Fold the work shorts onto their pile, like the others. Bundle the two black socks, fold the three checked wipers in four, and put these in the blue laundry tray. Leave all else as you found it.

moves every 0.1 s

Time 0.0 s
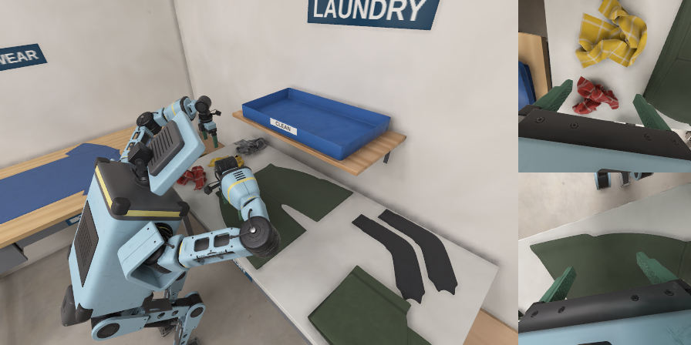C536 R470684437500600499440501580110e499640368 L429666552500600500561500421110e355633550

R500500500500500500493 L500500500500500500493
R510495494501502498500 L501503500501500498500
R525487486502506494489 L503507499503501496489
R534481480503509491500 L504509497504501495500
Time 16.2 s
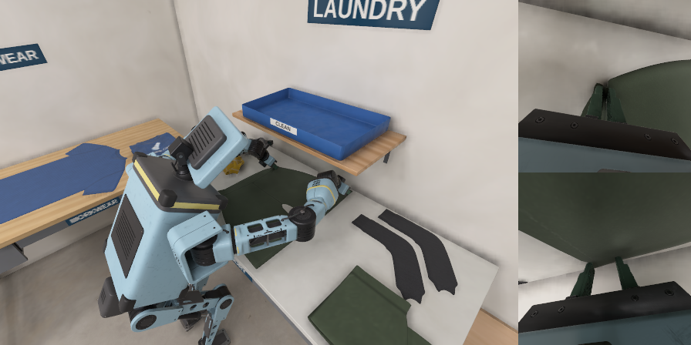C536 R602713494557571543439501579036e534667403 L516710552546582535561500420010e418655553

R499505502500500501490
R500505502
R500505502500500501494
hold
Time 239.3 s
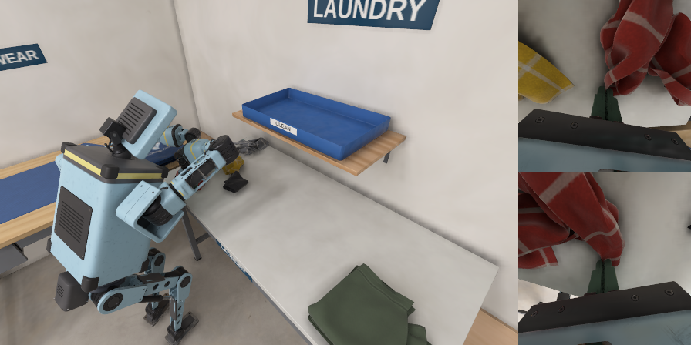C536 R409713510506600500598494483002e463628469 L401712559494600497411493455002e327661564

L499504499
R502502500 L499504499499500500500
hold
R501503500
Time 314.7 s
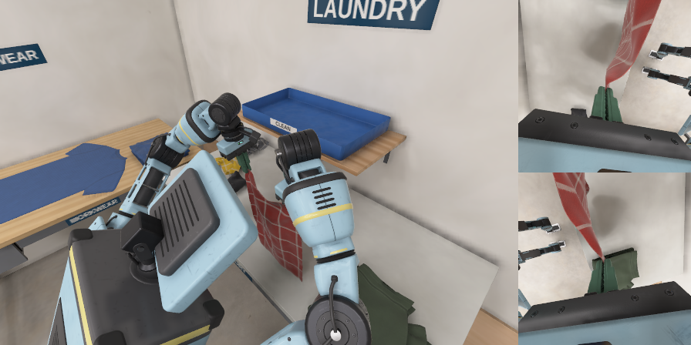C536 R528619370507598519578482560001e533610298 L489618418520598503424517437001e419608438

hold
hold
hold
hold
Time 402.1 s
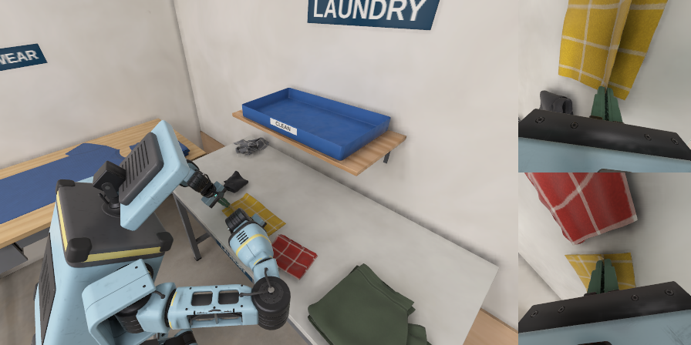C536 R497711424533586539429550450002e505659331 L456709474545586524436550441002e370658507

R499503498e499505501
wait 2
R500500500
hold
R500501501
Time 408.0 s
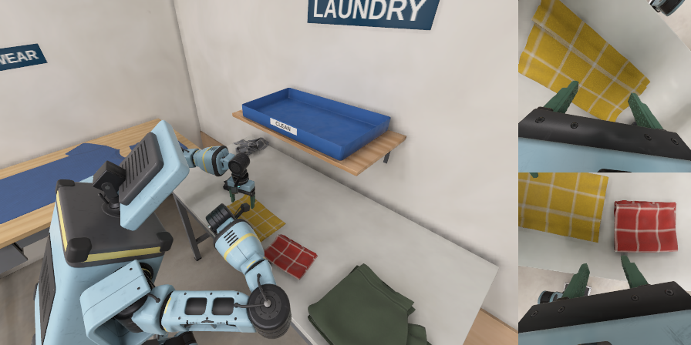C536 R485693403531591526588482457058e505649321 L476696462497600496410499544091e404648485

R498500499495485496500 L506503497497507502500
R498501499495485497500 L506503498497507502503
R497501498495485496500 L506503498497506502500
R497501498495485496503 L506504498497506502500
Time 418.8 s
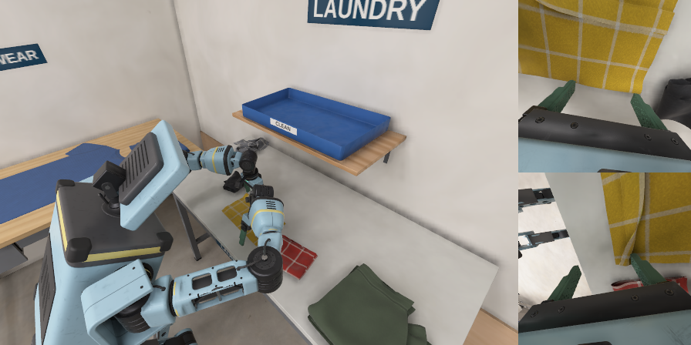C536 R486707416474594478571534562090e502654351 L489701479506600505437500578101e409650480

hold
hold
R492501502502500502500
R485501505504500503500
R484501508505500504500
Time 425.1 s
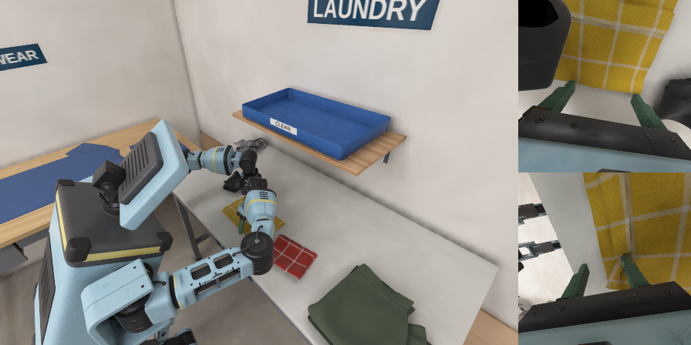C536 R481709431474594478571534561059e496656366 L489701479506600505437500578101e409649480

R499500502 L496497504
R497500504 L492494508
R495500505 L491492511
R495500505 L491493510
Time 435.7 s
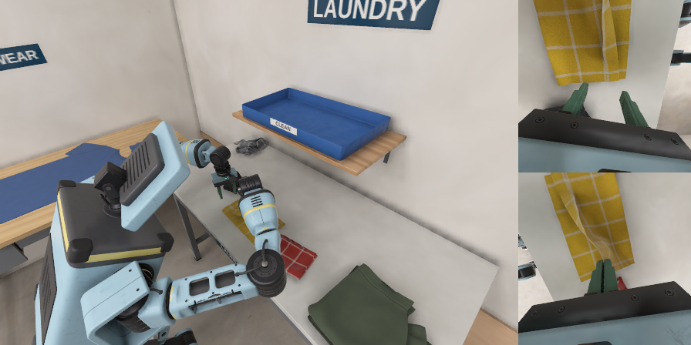C536 R495689436506595532578476557002e504647344 L457696477503600497410502457058e382646501

L500508487498484500497
L501509487497485500500
L501508488498486500500
L500504493499491500500
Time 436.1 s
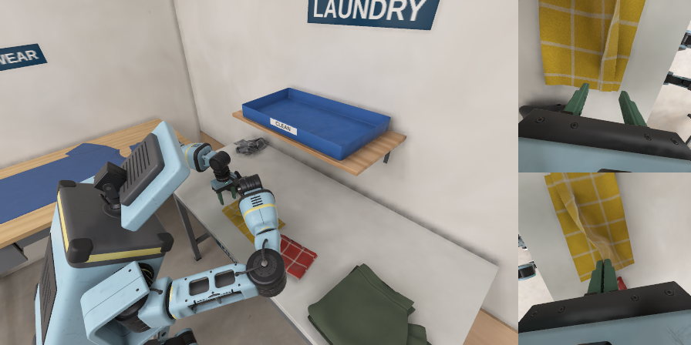C536 R495689436506595532579476557002e503646343 L458700472504600495422500438055e383648501

L500501497
L500500500
hold
hold
L500504501497499506500
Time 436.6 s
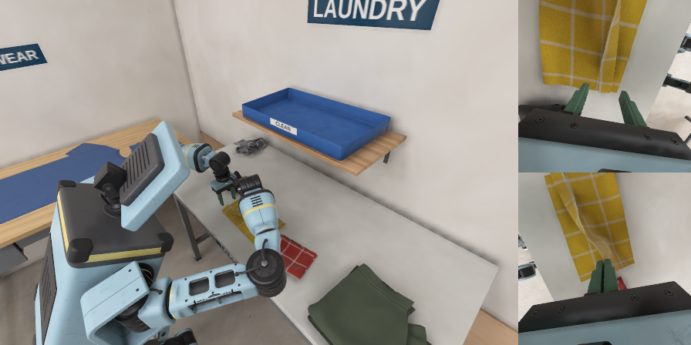C536 R495689436506595532579476557002e503646343 L458700471504600495422500437055e383648501

L500508502494499512500
L499511501494499514500
L498510500494499514500
L497510499492499513500
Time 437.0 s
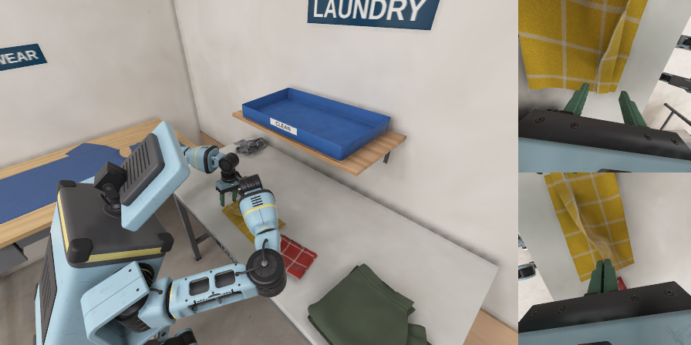C536 R495689436506595532579476557002e503646343 L457704472485598486425479437055e390651497

L497510499491500512500
L498506500494500507500
hold
hold
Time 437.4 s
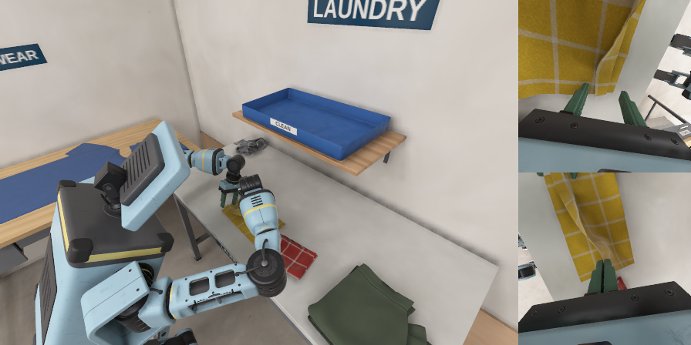C536 R495689436506595532579476557002e503646343 L456707472474594477429465439055e394655494

hold
L500502500
L500504500
L500504500
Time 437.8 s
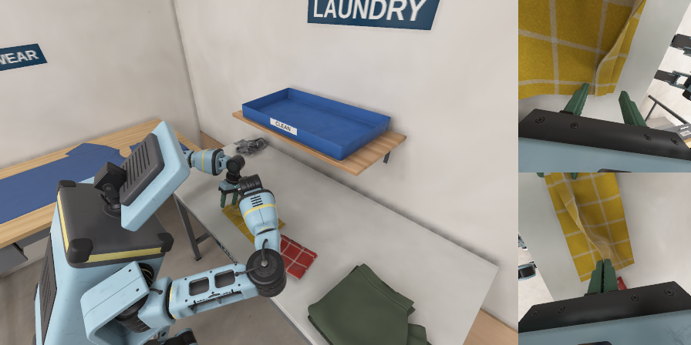C536 R495689436506595532578476557002e503646343 L456707472474594477429466439055e394655494

L500504500
L500504500
L500503500
L500503500
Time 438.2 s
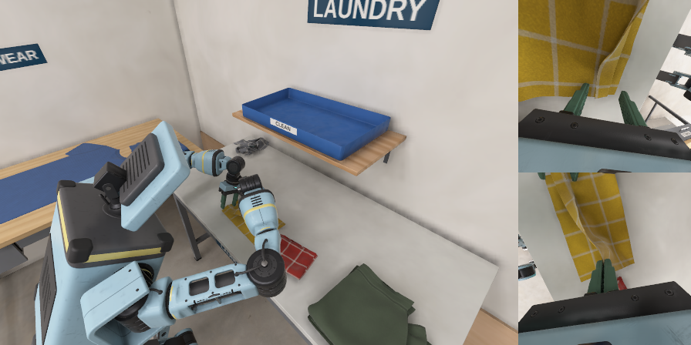C536 R495689436506595532578476557002e503646343 L456709472474594477429466439054e394656494

L500500500
hold
hold
hold
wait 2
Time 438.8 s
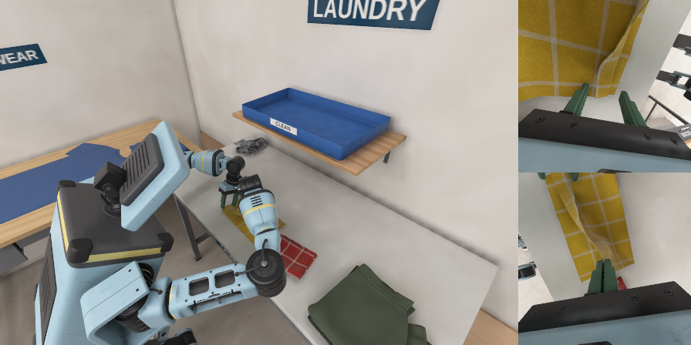C536 R495689436506595532579476557002e503646343 L456709472474594477429466439055e394656494

L498499498
L496498497
L495498496
L494499495500500501497
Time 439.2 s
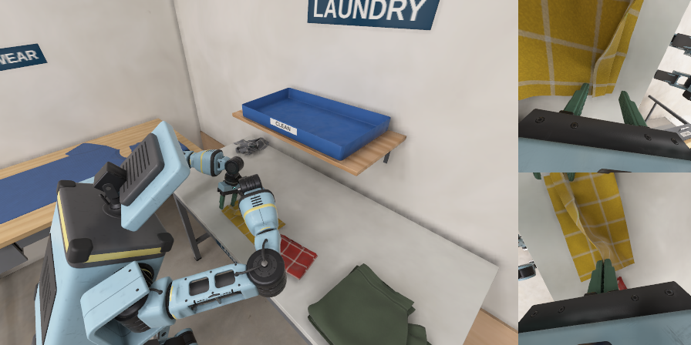C536 R495689436506595532578476557002e503646343 L454708470474594478429466439054e393655495

L494500495500500500500
L494500495501500499497
L494500495502500498500
L494500495503500497491
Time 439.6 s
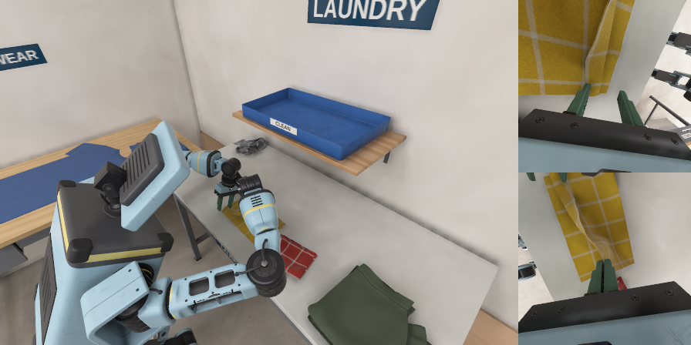C536 R495689436506595532579476557002e503646343 L452708468476595480428469438042e391655497

L495500496505500494500
L496501497506500493500
L498501499504500495500
hold
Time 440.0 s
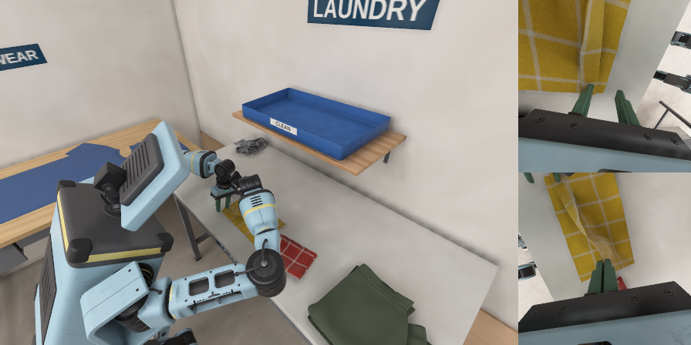C536 R495689436506595532578476557002e503646343 L450708467484598486426479436040e386654499

hold
L503489500502500498506
L506479500504500495511
L512479499504501492500e500484499
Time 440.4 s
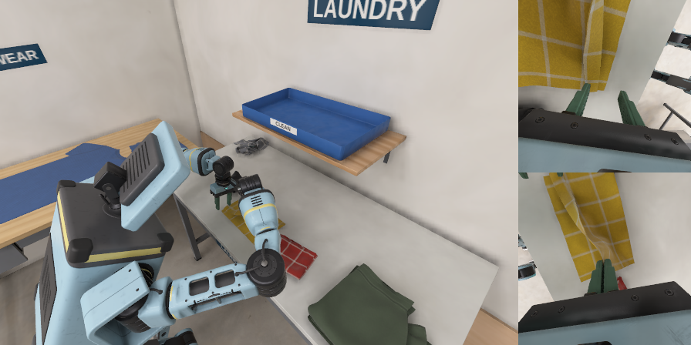C536 R495689436506595532579476557002e503646343 L452703467489599490425485436051e386652500

L519484498504502490504e504488497
L526487497503502490500e509491494
L529491496503501490500e511496493
L519494497
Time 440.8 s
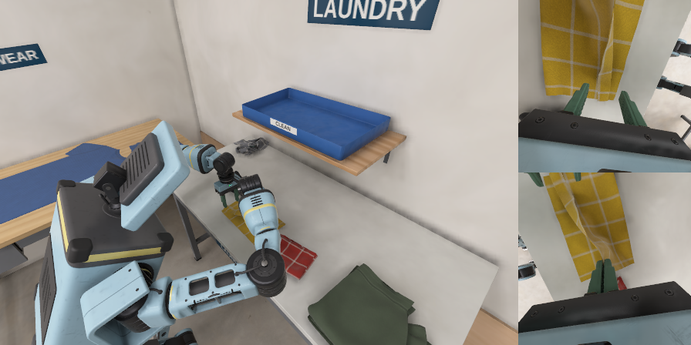C536 R495689436506595532579476557002e503646343 L463698465503600494422499437055e389648497

L506499499501500498500
hold
hold
hold
hold
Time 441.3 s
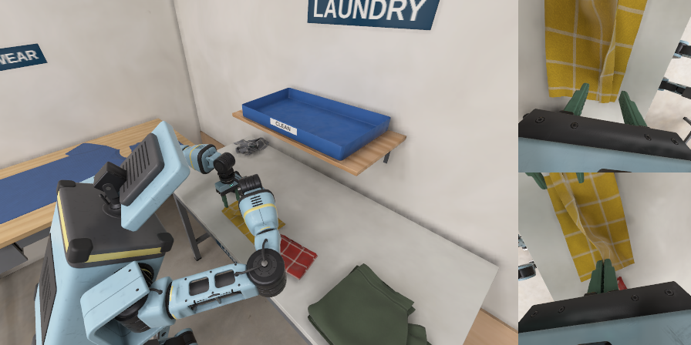C536 R495689436506595532578476557002e503646343 L464697465504600495422500437055e390648497

L500505501497500506500
L500510501494499512500
L499514500494498514500
L498514500494499514500
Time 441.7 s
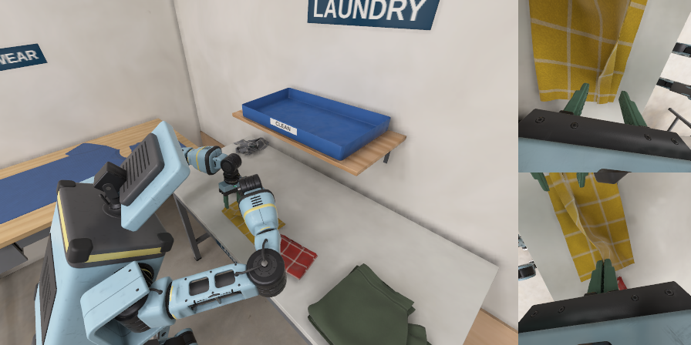C536 R495689436506595532579476557002e503646343 L463701466490599488424485436055e395650493

L497515500492500513500
L497515499491500511500
L498510499494500507500
hold
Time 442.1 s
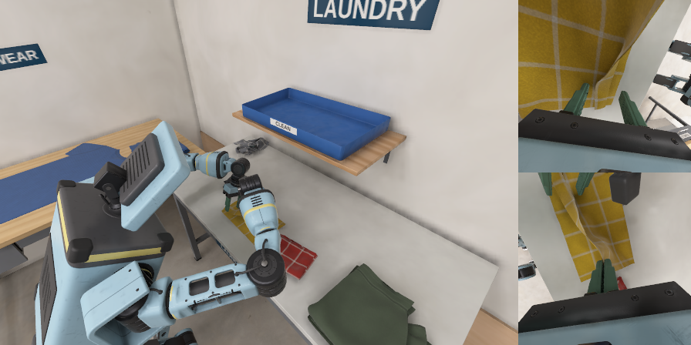C536 R495689436506595532579476557002e503646343 L462707465474594478428466439055e400656489

L500500500
hold
hold
L499502499500499500500
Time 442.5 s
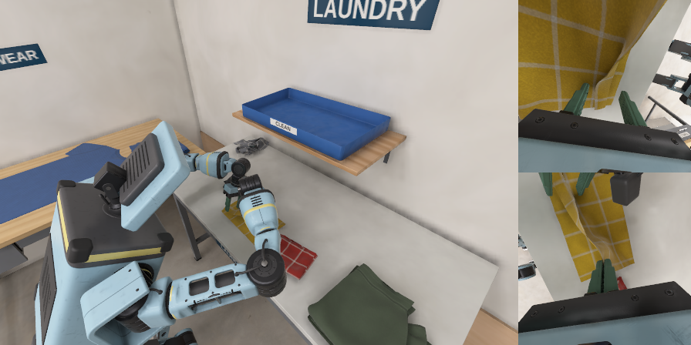C536 R495689436506595532578476557002e503646343 L462707465474594478429466439055e400656489

L496504497
L495503496
L495501496
L494500496
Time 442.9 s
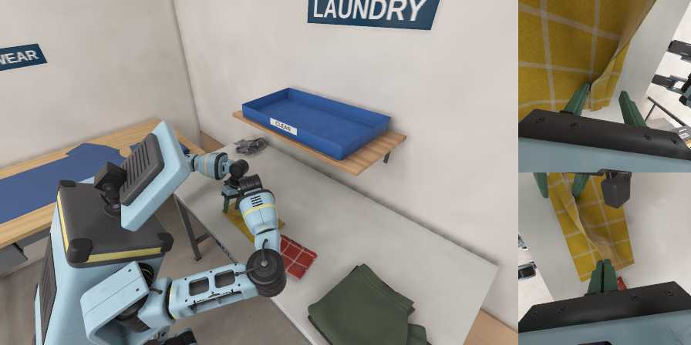C536 R495689436506595532579476557002e503646343 L460708464474594478429466439055e399657490

L494500495500500500496e495496504
L494500495501500499500
L495500496502500497489
L495500497504500495500
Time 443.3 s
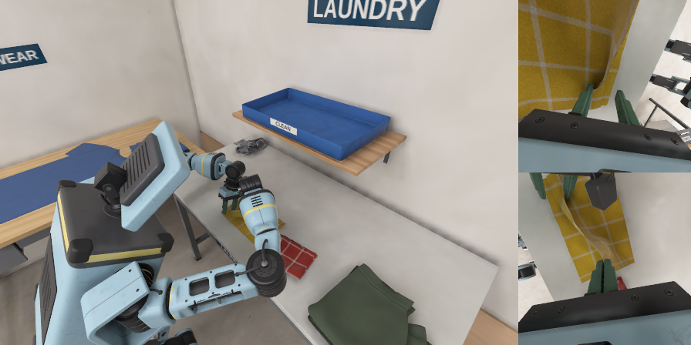C536 R495689436506595532579476557002e503646343 L458708462477595480428470438040e396655493

L496500497505500494500
L498500498504500496500
L499500499
hold
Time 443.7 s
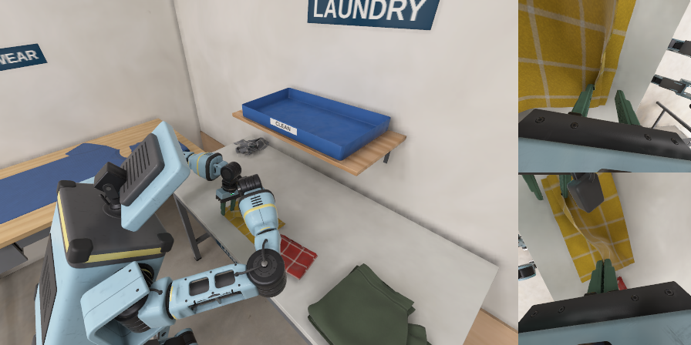C536 R495689436506595532579476557002e503646343 L457708461482597484427476436040e394654495

L500500500
L500500500500500500497
L503500498
L506500495501500499500
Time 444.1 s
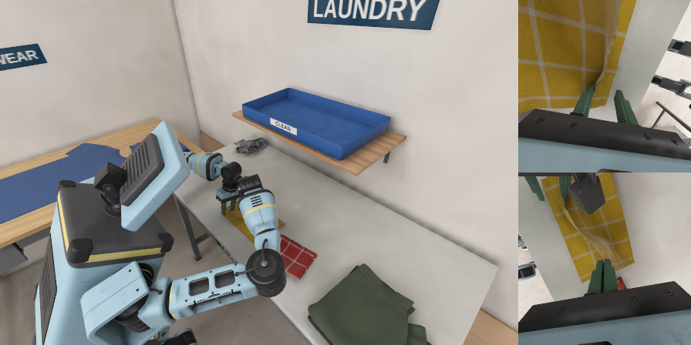C536 R495689436506595532578476557002e503646343 L457708460482597485426476436037e394654494

L506501495
L505501496501500498491
L504501498502500497500
L504501500503500496490
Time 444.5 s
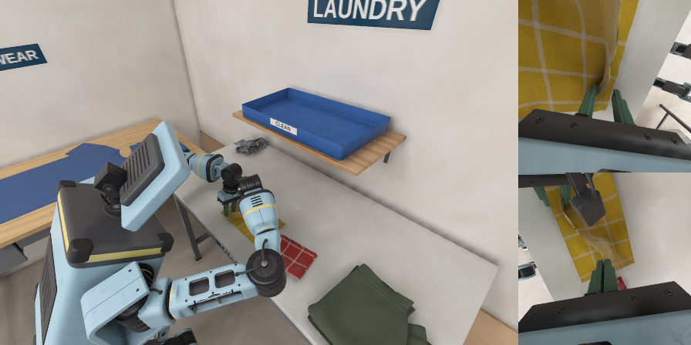C536 R495689436506595532578476557002e503646343 L460709459486598487426481436021e396654493

L504501501504500495500
L504501502505500495491
L504501502505501495500
L503501503505502494495
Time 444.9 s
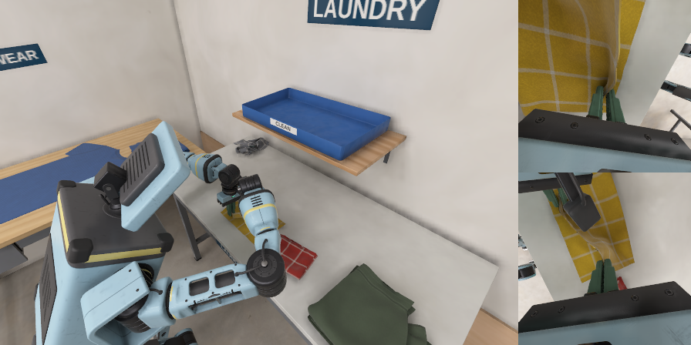C536 R495689436506595532579476557002e503646343 L462709460494600494424491436002e395653494

L502500503505502494500
L502500502504502495500
L502500501503502497500
hold
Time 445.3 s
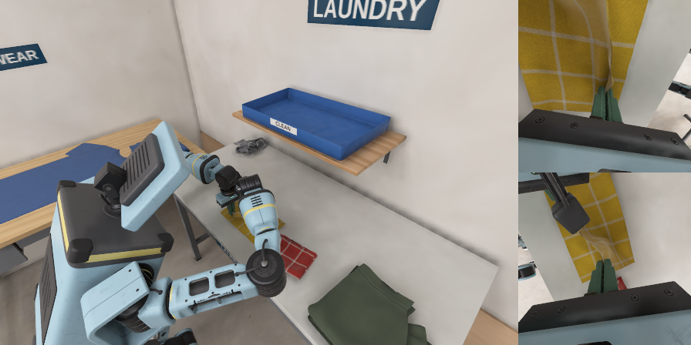C536 R495689436506595532579476557002e503646343 L462709460500600500422500438002e393653495

hold
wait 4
R502500498499500499500 L501491502502499495500
R505500495498501498500 L503481504504499491500e491485505
R506500494498501497500 L504477505504499491500
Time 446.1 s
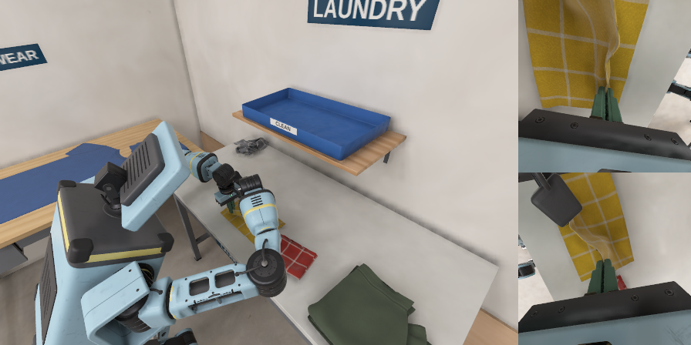C536 R496689435507595531578476557002e503646343 L463706461505600502422505437002e391650496

R505500494498500497500 L505478504504500492500
R505501495497500498500 L507479505503500492500
R506500496497500498500 L508479506503500493500
R505499497498500497500 L508480507503500495500
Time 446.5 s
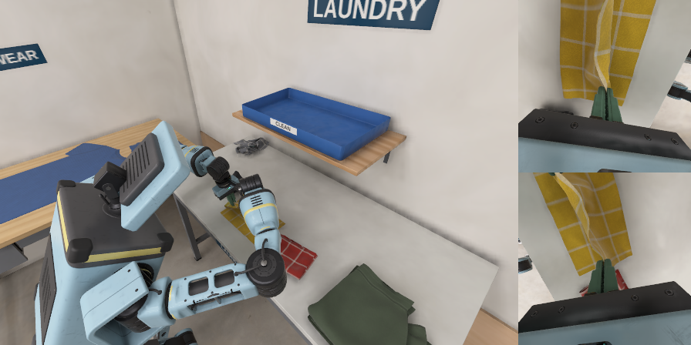C536 R498689433511596526578475558002e503645343 L466695464518598507424519437002e389645497

R504499498498500497500 L509480507503500496500
R504499498498500498500 L510481508503499496500
R504499499498500499500 L510483509503499497500
L506490505
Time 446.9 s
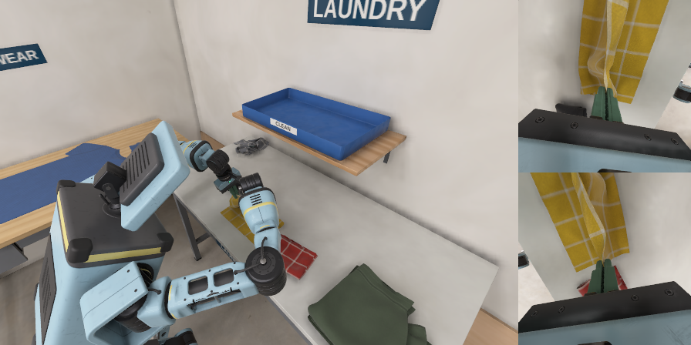C536 R500689432514596524577475559002e503644343 L470687467524596512426526438002e389641496

hold
L500500500500500499500
hold
hold
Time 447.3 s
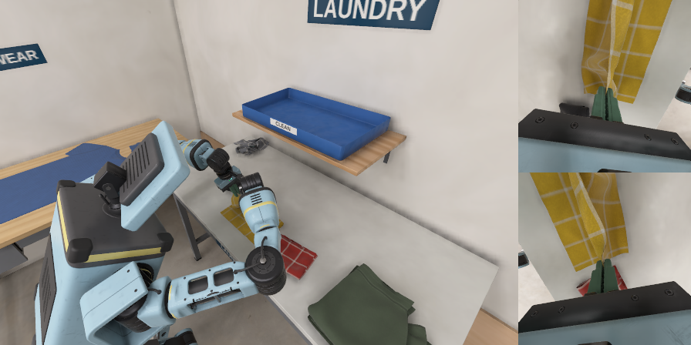C536 R500689432514596523577475559002e503644344 L470686467525596512426527438002e389641496

hold
hold
L500501500
hold
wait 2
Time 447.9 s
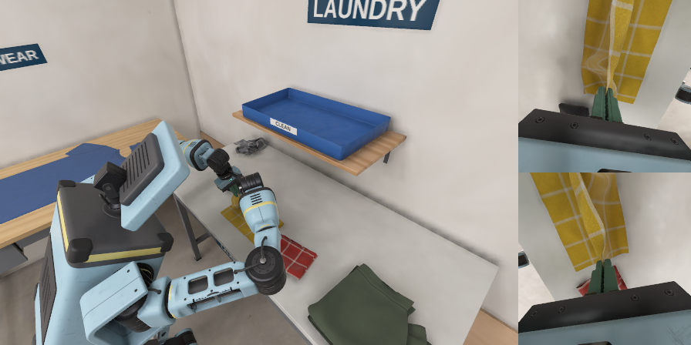C536 R500689432514596523577475559002e503644344 L470687467525596512426527438002e389641496

R501500499505501494500 L500499499505500495500
R501500498509502489500 L499499499509499490500e493494503
R500499497511502488500 L498499499511499488500
R499499498511502488500 L498499500511499488500
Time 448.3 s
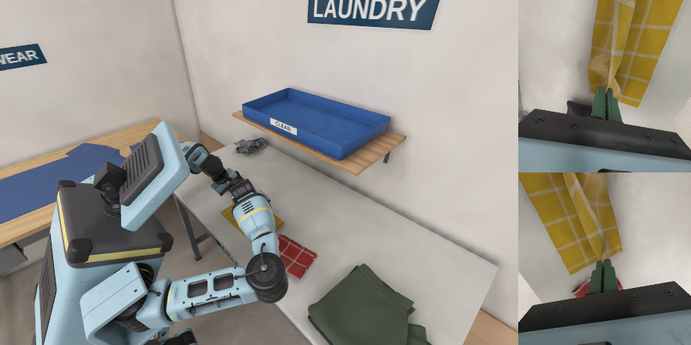C536 R500688431529589535573456553002e504644339 L470686467538589524432545442002e387639498

R500501499511501488500 L498499500511499489500
R500501499511501488500 L499499500511499489500
R500500498511502488500 L499499499511499488500
R500500498511502487500 L498500499511499488500
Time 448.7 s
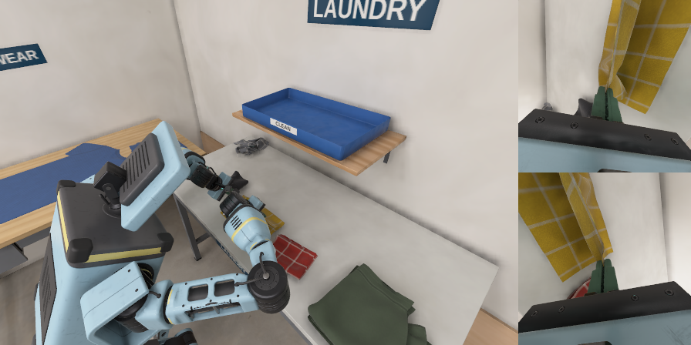C536 R500688431545576547564435542002e505646334 L469686467553576539443565450002e385639498

R500500499511502487500 L498500500511499488500e501499499
R500500499511502488500 L499500500511499488500
R501501498510501488500 L499500499511499488500
R501500499510501489500e501508497 L499501499510499489500
